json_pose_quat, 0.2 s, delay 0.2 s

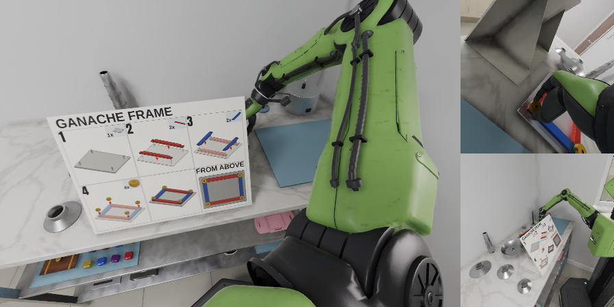R 477 -392 38, 0 0 -100, 31 95 0, 10, tips 9 29 125, 18 65 126, 7 44 71, -10 42 64. Base. Head -38 48. Camera 112 -49 492, 53 -41 -74, -62 -79 0
{"arm": {"position": [0.477, -0.392, 0.038], "rotation": [0.002, -0.158, -0.987, 0.001], "gripper": 0.010, "thumb": [0.009, 0.029, 0.125], "index": [0.018, 0.065, 0.126], "middle": [0.007, 0.044, 0.071], "ring": [-0.010, 0.042, 0.064]}, "base": [0.000, 0.000, 0.000], "head": [-0.663, 0.839]}

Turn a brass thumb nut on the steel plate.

{"arm": {"rotation": [0.002, -0.161, -0.987, 0.001], "gripper": 0.019, "thumb": [0.015, 0.023, 0.125], "index": [0.016, 0.071, 0.126], "middle": [0.007, 0.044, 0.070]}}
